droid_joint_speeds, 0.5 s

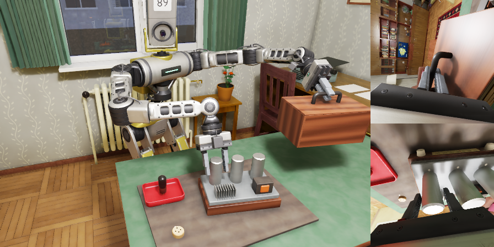R joints 83 34 -80 83 -121 87 -107, 591 -206 118, 38 -18 -91, 42 91 0, 55. L joints 102 26 -92 44 -63 38 -114, 754 156 334, 75 -50 -42, -35 23 -91, 12. Torso joints 364. Base. Camera 1040 -753 641, -66 60 -45, 67 74 0

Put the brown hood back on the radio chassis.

[0.07, 0.00, 0.03, 0.00, 0.05, 0.07, -0.02, 0.50, 0.08, 0.01, -0.15, 0.25, -0.15, -0.14, 0.34, 1.00, 0.000, 0.000, 0.000, 0.000]
